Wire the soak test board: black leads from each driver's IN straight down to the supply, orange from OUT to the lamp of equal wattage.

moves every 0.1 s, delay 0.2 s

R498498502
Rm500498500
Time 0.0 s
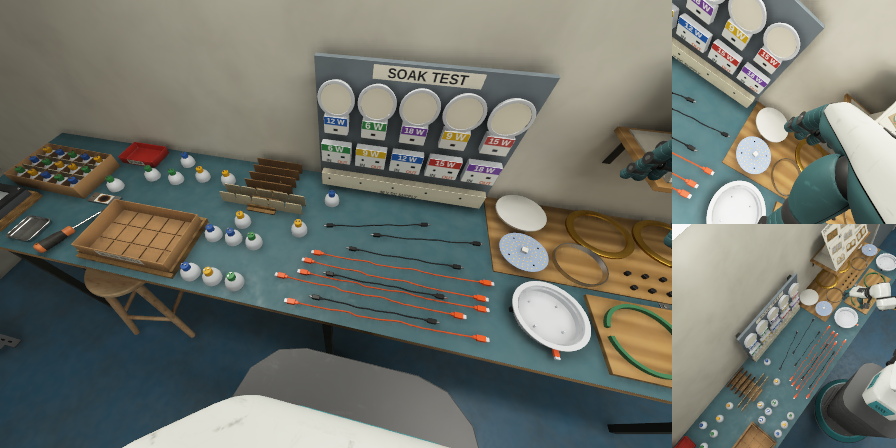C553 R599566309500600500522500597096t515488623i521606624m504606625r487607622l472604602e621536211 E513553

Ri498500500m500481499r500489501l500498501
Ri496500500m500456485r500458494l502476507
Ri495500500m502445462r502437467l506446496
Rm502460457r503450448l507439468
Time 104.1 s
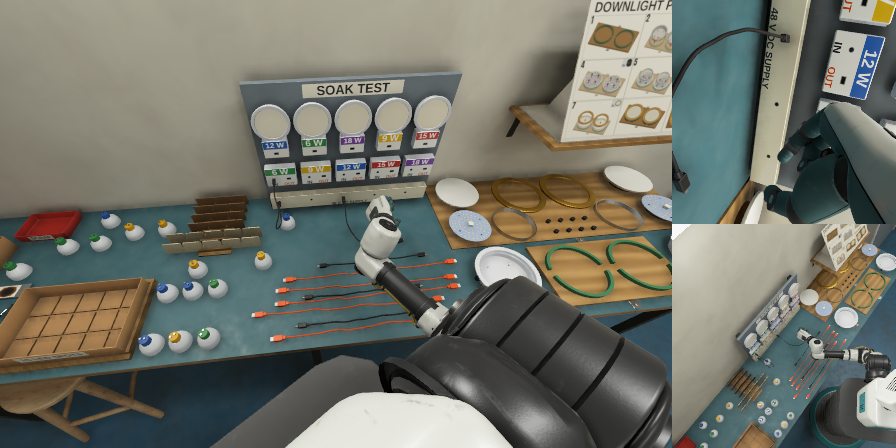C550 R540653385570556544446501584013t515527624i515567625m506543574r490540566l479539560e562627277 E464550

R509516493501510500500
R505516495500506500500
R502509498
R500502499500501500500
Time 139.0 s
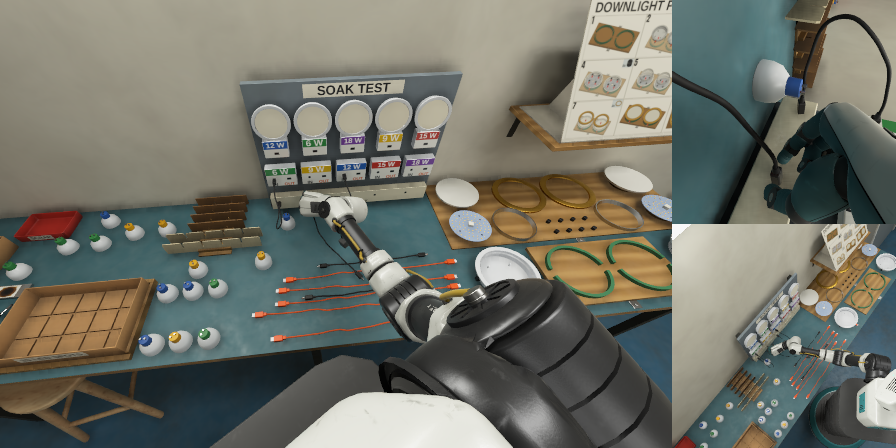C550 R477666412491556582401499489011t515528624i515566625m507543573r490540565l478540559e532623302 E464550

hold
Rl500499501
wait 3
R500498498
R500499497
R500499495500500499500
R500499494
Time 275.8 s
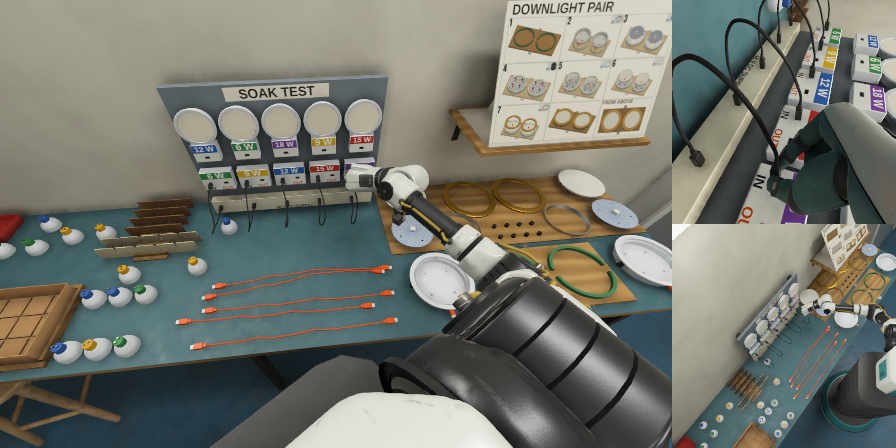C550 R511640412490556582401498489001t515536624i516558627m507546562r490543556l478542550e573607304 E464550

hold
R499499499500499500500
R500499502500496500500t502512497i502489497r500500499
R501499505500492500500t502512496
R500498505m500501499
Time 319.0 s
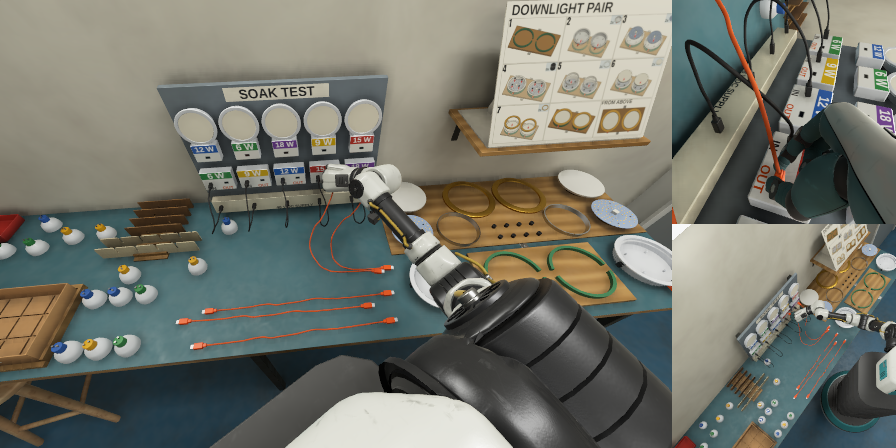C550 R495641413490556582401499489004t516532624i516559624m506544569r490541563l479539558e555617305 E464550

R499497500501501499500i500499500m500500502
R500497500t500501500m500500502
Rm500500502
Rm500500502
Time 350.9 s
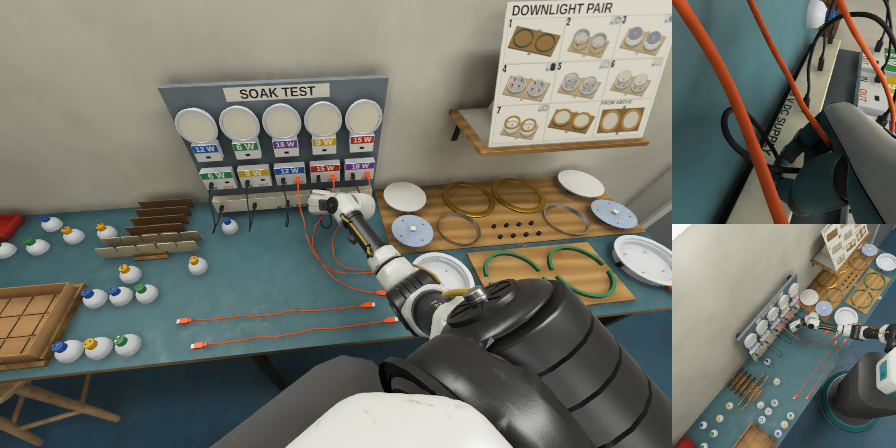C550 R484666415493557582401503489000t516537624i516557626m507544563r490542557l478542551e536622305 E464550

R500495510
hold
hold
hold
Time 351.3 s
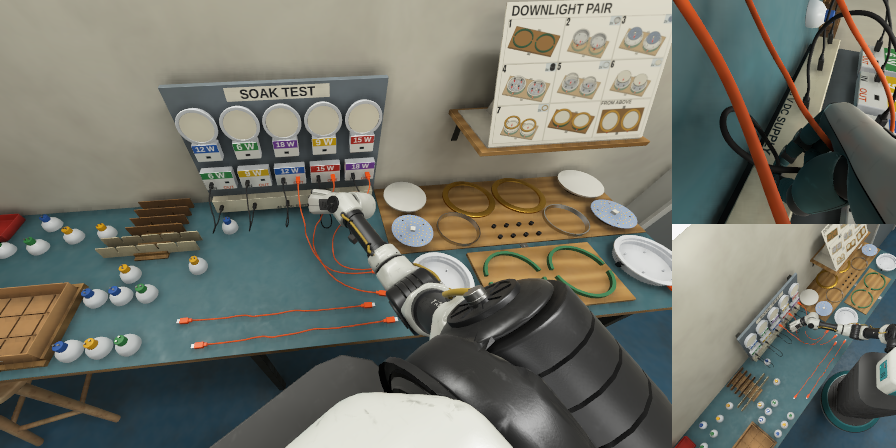C550 R484666415493557582401503489000t516537624i516557626m507545563r490542556l478542551e535622306 E464550

R500496506t503530486i506468484
R500497503501500500500t500511495i502487494m500500502r500499504l500499501
R499498502500500500500t499489500i500509499m499499507r500498508l500499504
R499498500t499481500i499517499l501498505
R499497499t499479501i499519500m500500504
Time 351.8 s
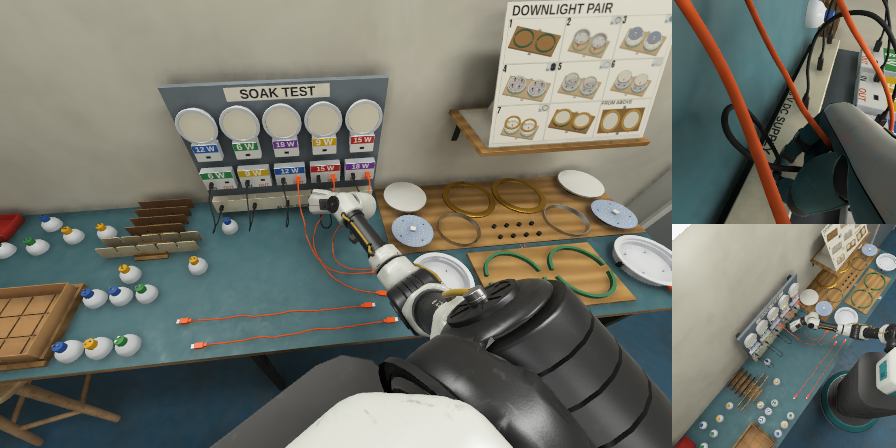C550 R484666415492557582401503489000t516537624i516558626m507544564r490541559l478541552e536622305 E464550

R499497496i499512500m500500502r500500502l500500502
R499495494t500496500i500503500m500500505r500500502l500500502
R500494492t500501500i500499500
R500491489l500500502
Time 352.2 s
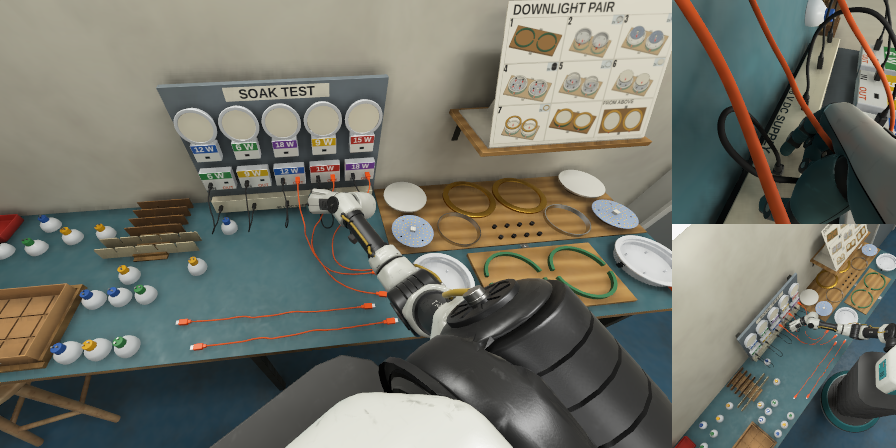C550 R484666414493557582401503489029t515516624i515577625m506544571r490540565l478540557e536622304 E464550

R501490486l500500501
R501488484l500499501
R502488483l501499501
R501491488l501499501
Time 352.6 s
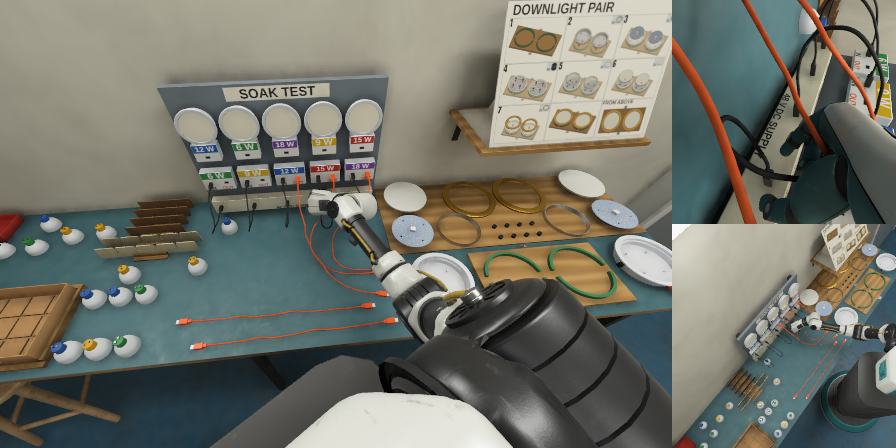C550 R484663410493557582401503489027t515518624i515576625m506544575r490540566l478540559e539624301 E464550

hold
hold
R499498500
hold
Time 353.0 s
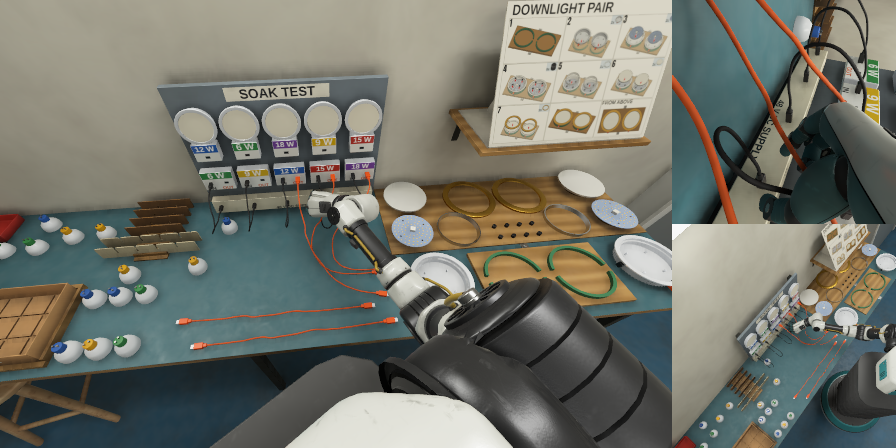C550 R484661406493557582401503489026t515518624i515576625m506544575r490540566l479539560e542625298 E464550

hold
R501495494t500493500i500507500
R503491488
R506488482
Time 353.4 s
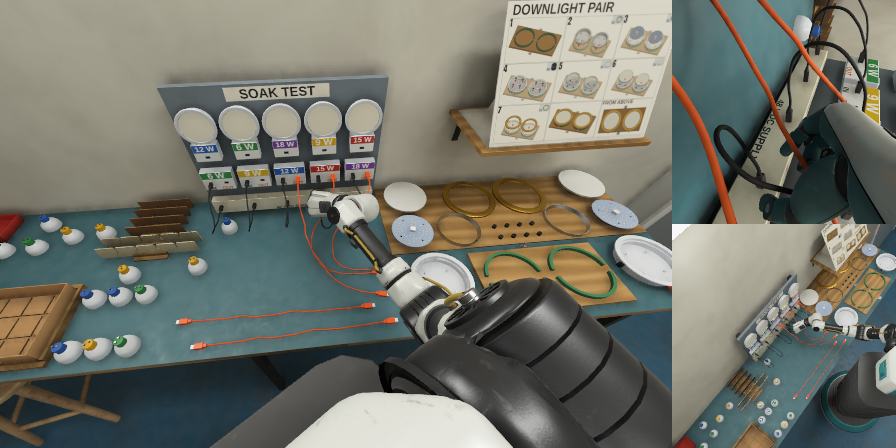C550 R484660406493557582401503489027t515518624i515576625m506544575r490540566l479539560e542625297 E464550

R508485479501500500500i500502500
R509483475
R509481473501500500500
R506478471
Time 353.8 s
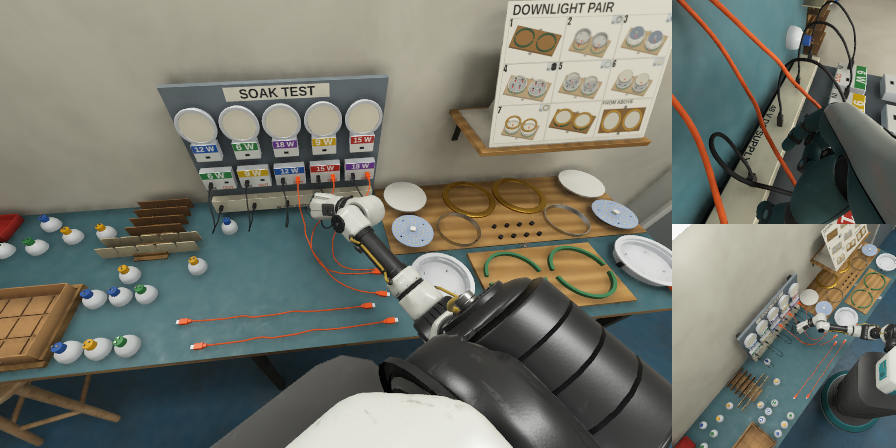C550 R487655399493556582401503489037t515511624i515582625m506544575r490540566l479539560e548626293 E464550

R503475469
R502476471
R501479476
R500485483
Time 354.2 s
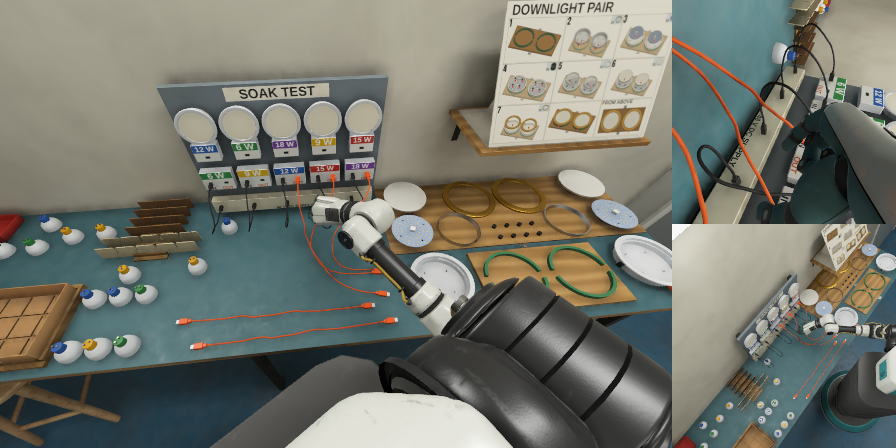C550 R490646386493556583401503489037t515511624i515583625m506544575r490540566l479539560e557626285 E464550

R500490489
R500495495
hold
hold
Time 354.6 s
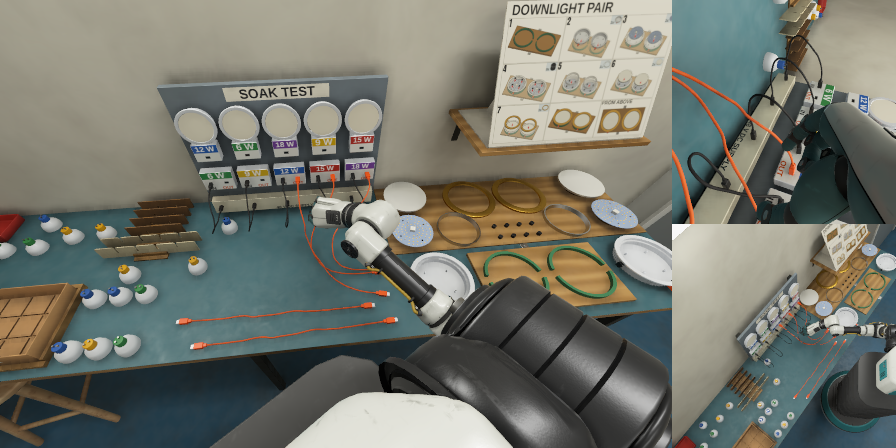C550 R490641380493556583401503489037t515511624i515583625m506544575r490540566l479539560e562625281 E464550

hold
hold
R498499500
hold
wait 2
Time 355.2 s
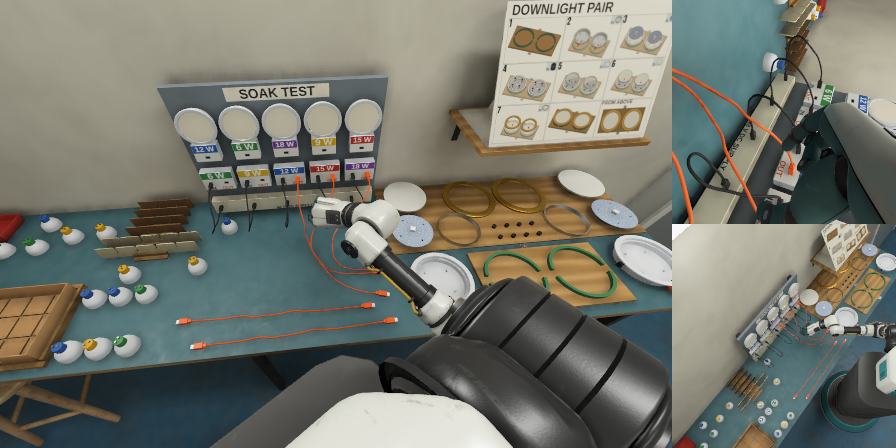C550 R490641380493556583401503489037t515511624i515583625m506544575r490540566l479539560e562625281 E464550

B501503505
B503513518
B505526536
B507538551
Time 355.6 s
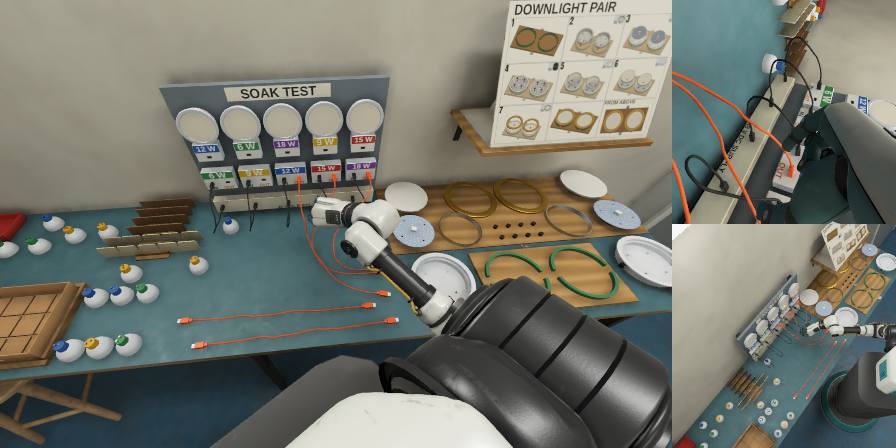C550 R490641380493556583401503489037t515511624i515583625m506544575r490540566l479539560e562625281 E464550

B509544559
B509544561
B508538553
B506528539
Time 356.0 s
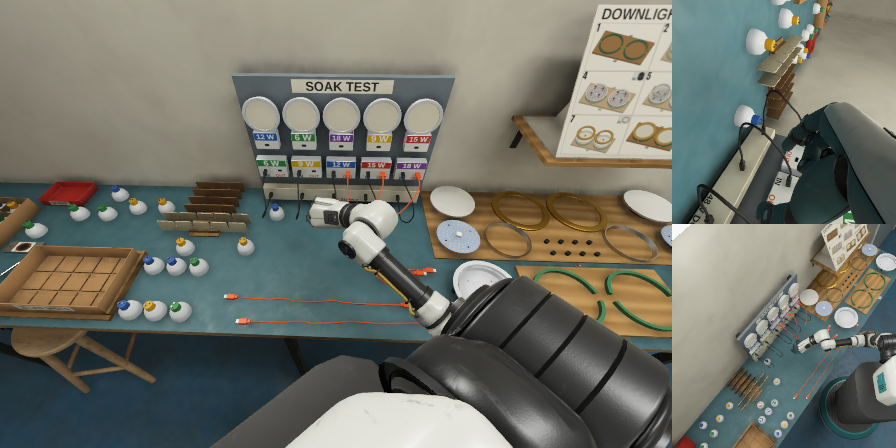C550 R489641379493556583401503489037t515511624i515583625m506544575r490540566l479539560e564626279 E464550

B503515522
hold
hold
hold
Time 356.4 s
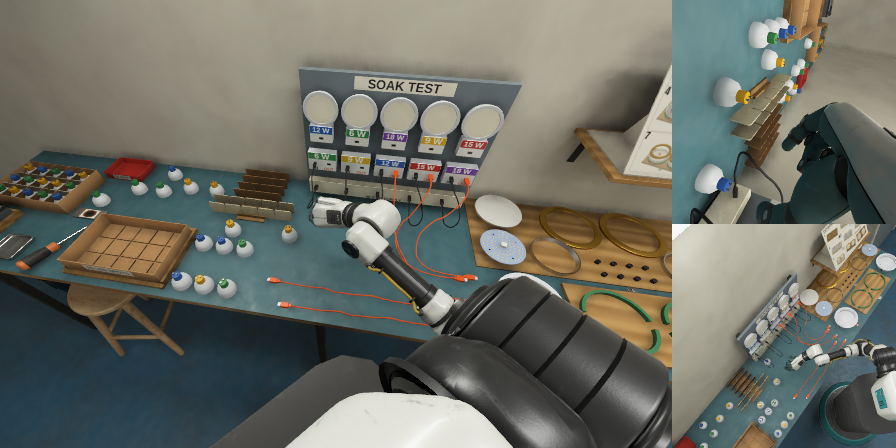C550 R492641380493556583401503490037t515511624i515583625m506544575r490540566l479539560e566625282 E464550

hold
hold
R495498498
hold
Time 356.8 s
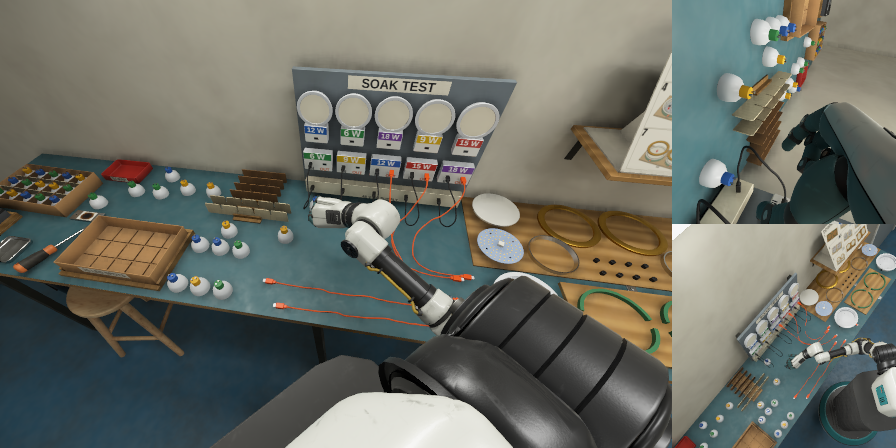C550 R490641380493556583401503489037t515511624i515583625m506544575r490540566l479539560e562625281 E464550

hold
hold
hold
R500499503500502500500t500506500i500495500
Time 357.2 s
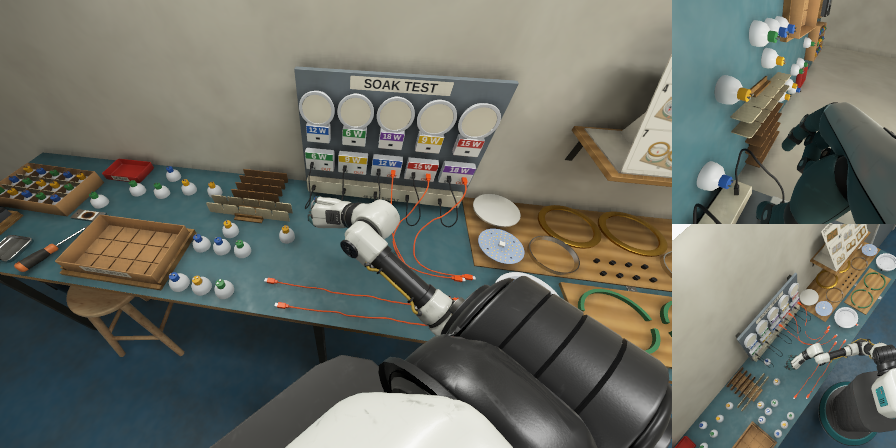C550 R490641380493556583401503489037t515511624i515583625m506544575r490540566l479539560e562625281 E464550

R502500506500504499500
R504501509500506499500i500495500
R505502512500507499500t500504500i500495500
R506502515500509499500t500503500i500495500
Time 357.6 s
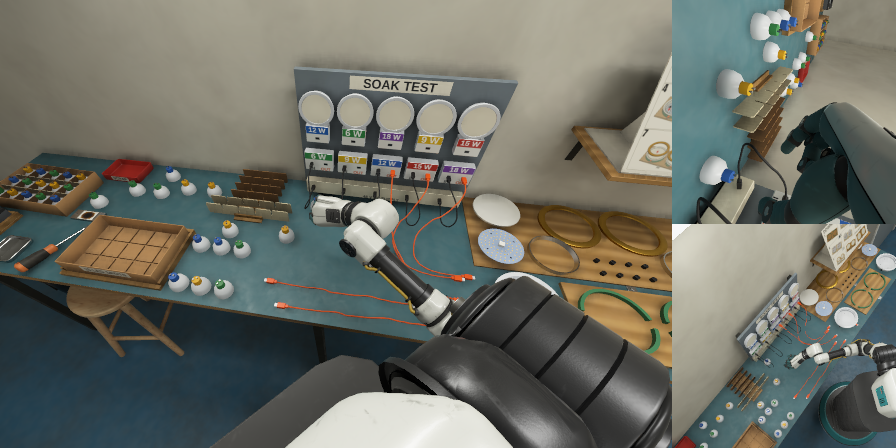C550 R491641382496556583400503493030t515516624i515578625m506544575r490540566l479539560e561626281 E464550

R507501516501509498500t500503500
R508503517500509498500t500507499i500492499m500500499r500500499l500500499
R507503517500509498500t500502500i500499500r499500500
R507504516500508499500t500510498i501490498m500500498r500500499
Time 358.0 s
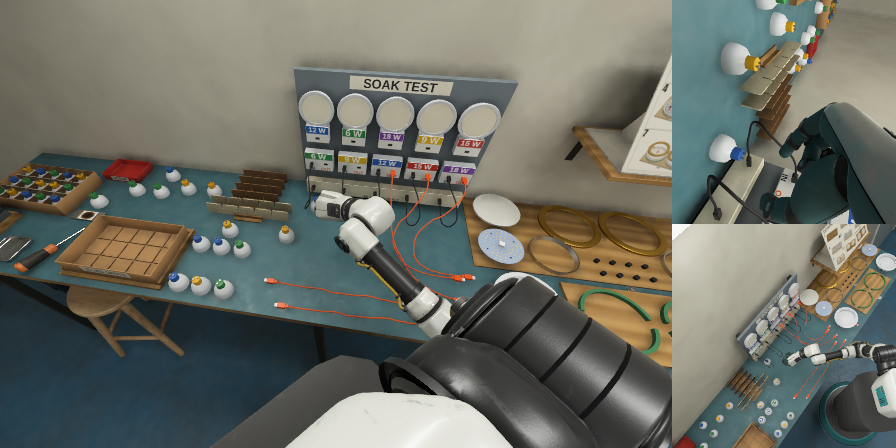C550 R495643388507556583400505505024t515519624i515573625m506544575r490540566l479539560e557627283 E464550

R505505516501506499500t500498500i500503500m500500501r500500501
R505509518m500500501
R504513521i499506501
R505515523
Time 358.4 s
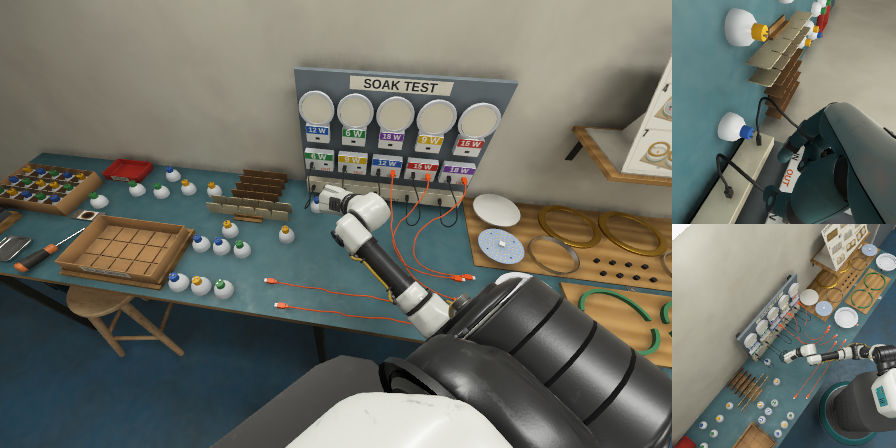C550 R498645396517556582401507516017t515524623i516569625m506543574r490540566l479539559e552628286 E464550

R504515523500500500500
R503513522
R503513521
R503512519
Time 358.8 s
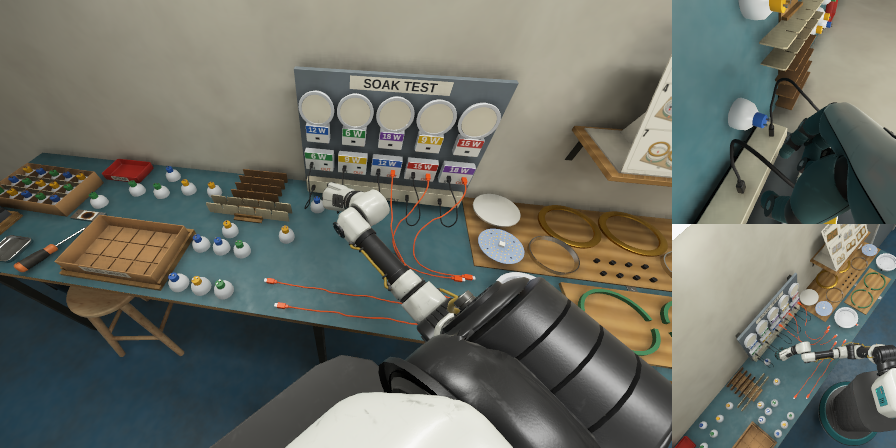C550 R500652406517556581401507516022t515521624i515573625m506544574r490540566l479539559e549626292 E464550

R502511517
R501508515
R501507512
R501505508
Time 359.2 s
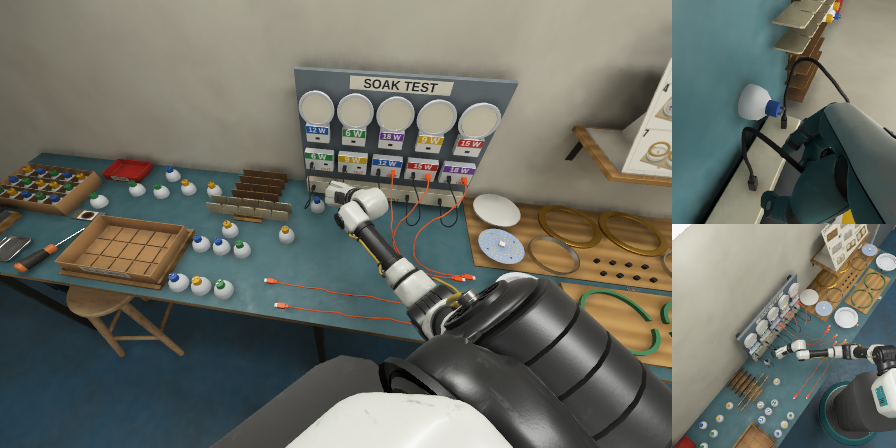C550 R502658414517556581401507516022t515521624i515573625m506544574r490540566l479539559e545625297 E464550

R501502504
R500500502
hold
hold
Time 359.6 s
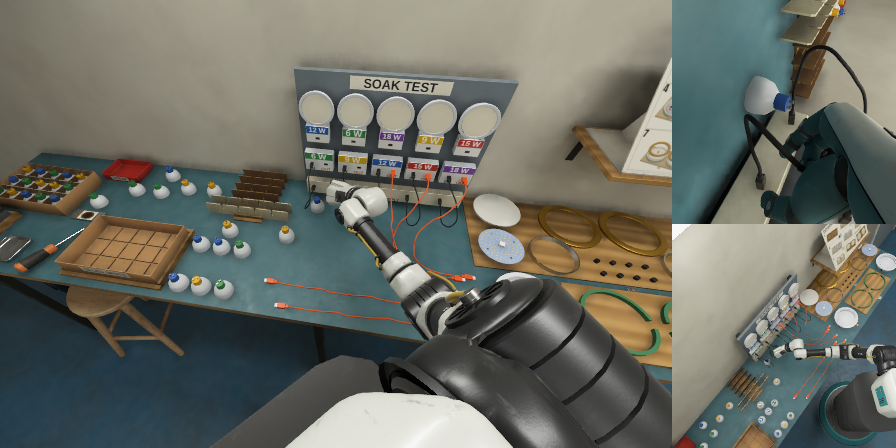C550 R502661418517556581401507516022t515521624i515573625m506544574r490540566l479539559e542623301 E464550

hold
hold
R500498498
hold
R500497498
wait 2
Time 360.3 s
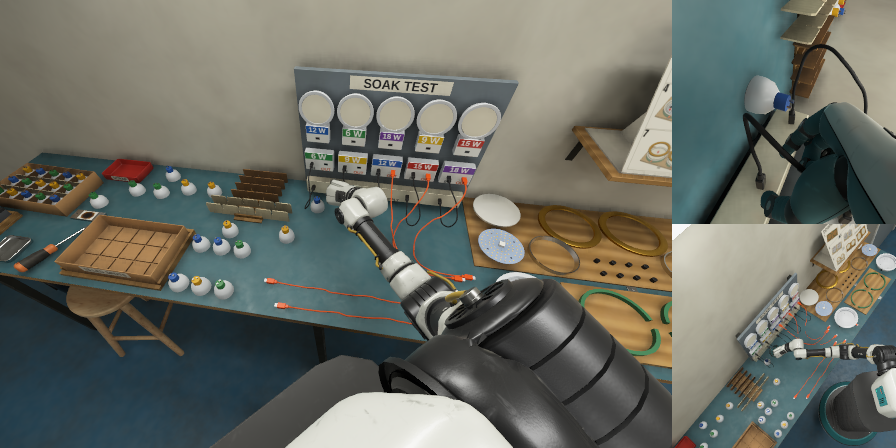C550 R502661418517556581401507516022t515521624i515573625m506544574r490540567l479539559e542623301 E464550

hold
R500500502t500504500i500495500
R501503505
R501505508500500499500t500504500i500495500
R501505509t500503500i500495500
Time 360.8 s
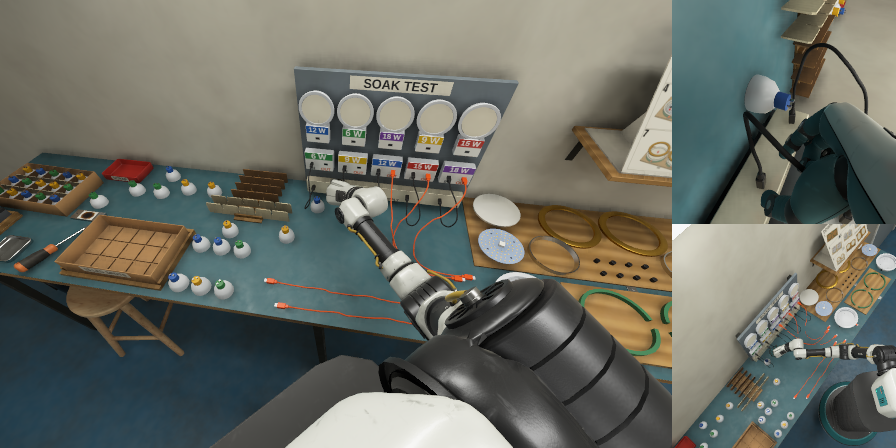C550 R502661419517556581401507516020t515522624i515571625m506544574r490540567l479539559e542623301 E464550

R500505510t500503500
R500505509t500503500
R500503508t500503500i500496499r500500499
R501502506500500499500t501513497i502486496m500500497r500500497l500501499
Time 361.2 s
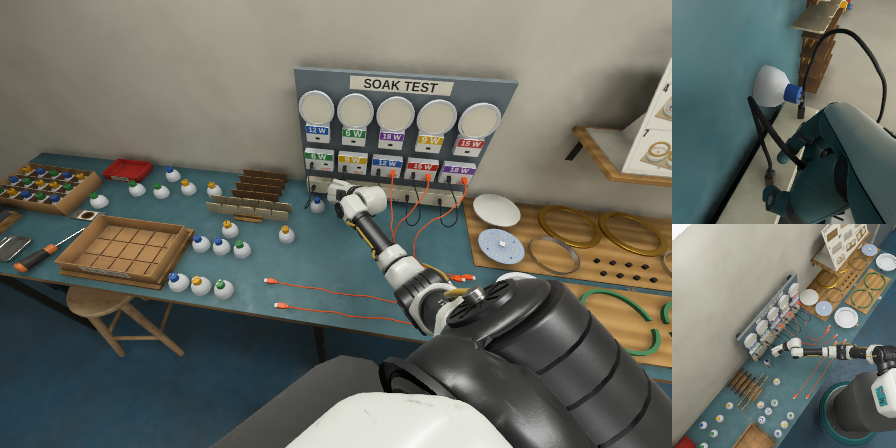C550 R503664423517555581402508516013t515526624i515566625m506544574r490540567l479539559e539621305 E464550

R501501503t500503499i501496499m500500499r500500499l500500501
R500500501t499498501i499505501m500500501r500500501l500500501
R500499500t499494502i498509502
Ri499506501l500500501
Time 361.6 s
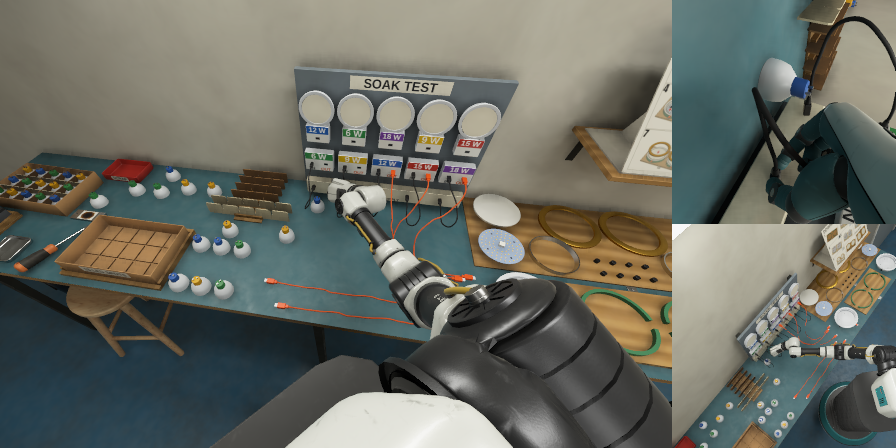C550 R503666425518555581402509516003t516533623i516559624m506544573r490540565l479539559e537620308 E464550

Rt500499500i500501500
hold
Rt500506500i500496500
hold
Ri500496500
Rt500505500i500496500
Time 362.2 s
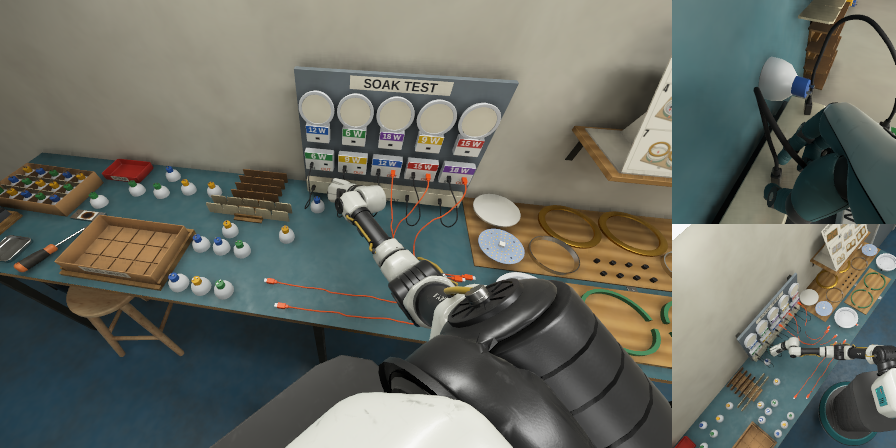C550 R503666426518555581402509516010t515529624i515564625m506544574r490540566l479539560e537619308 E464550

Rt500503500i500496500
Rt500500499i500496500
hold
Rt501515496i502488496m500500498r500500498l500500499
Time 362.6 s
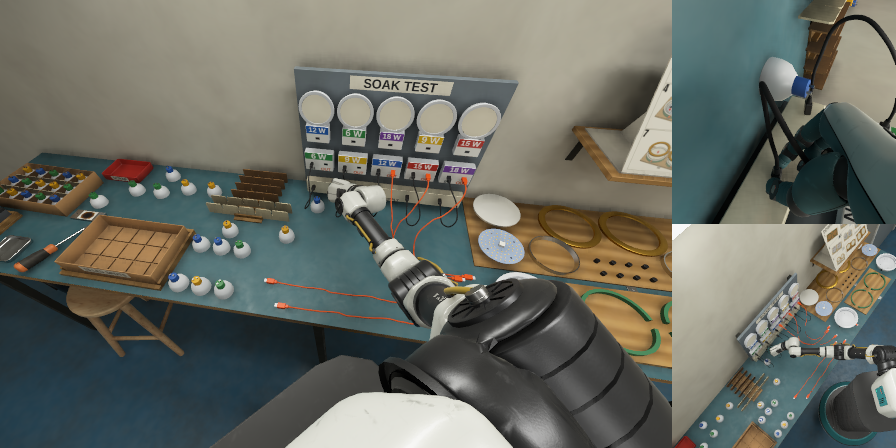C550 R503666426518555581402509516002t515534625i516560625m506544574r490540566l479539560e537620308 E464550

Rt503527490i505476489m500500497r500500497l501500497
Rt505536483i507469482m500500497
Ri507469483m500500497r500500497l501501497
Rm500500497r500500497
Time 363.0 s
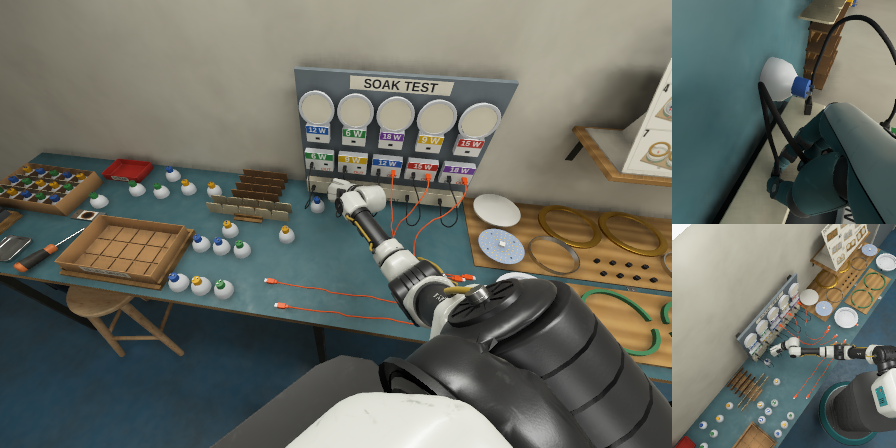C550 R504666426518555581402509516000t515536624i516557625m506544573r490540565l479539558e537619308 E464550

Rm500500497r500500497l500500498
Rm500500497r500500497l500500498
R500497499
R500497501t505535483i507468483m500500497r500501497l500501498
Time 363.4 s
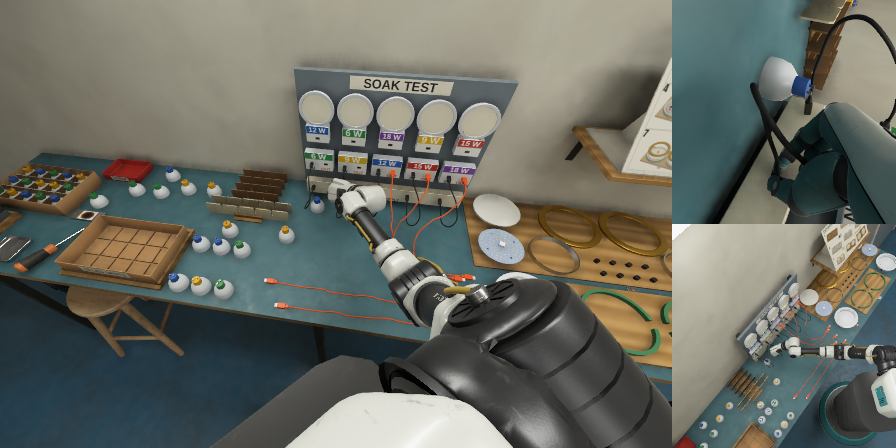C550 R503666426518555581402509516000t515537624i516557625m506544568r490540560l479540554e537619308 E464550

R501497503
R502497504m500500497r500501498l500501498
R502497506
R503497508i507467482m500501498r499501499l500501499
R503497509
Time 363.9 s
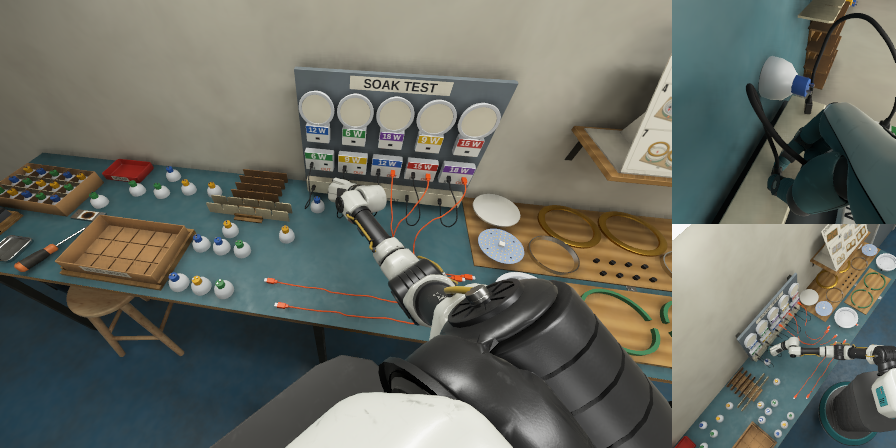C550 R504666426518556581402508516000t515538624i516558625m507544565r490541558l479541552e537619309 E464550

hold
Rm500500499r500501499
hold
hold
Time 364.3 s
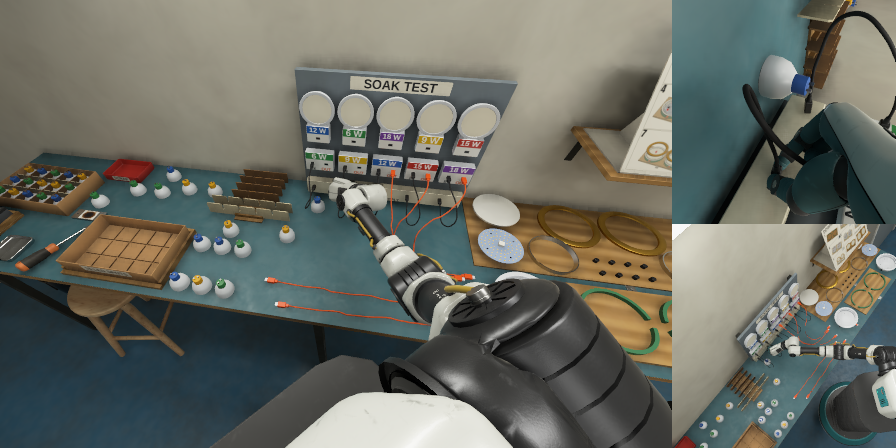C550 R504666428517556581402508515000t516538624i516558625m507545563r490542557l478542551e537618311 E464550

R501498506t503530486i506471485m500500501
R501498503500500500500t501511495i502488494m500500502r500498502l501498502
R500498501t500489500i500509500m500500506r500498507l500499504
R500498500t499481500i499517500m500499506r500498509l500498505
